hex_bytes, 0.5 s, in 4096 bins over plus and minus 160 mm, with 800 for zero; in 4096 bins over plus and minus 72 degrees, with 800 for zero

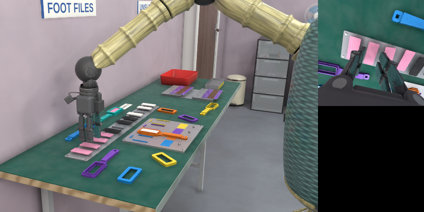R -229 447 1107, -1 100 0, 36 0 93, 38. Camera 503, 1 29 96, 100 -3 0

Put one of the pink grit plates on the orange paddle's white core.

8107F8902800800800AA4
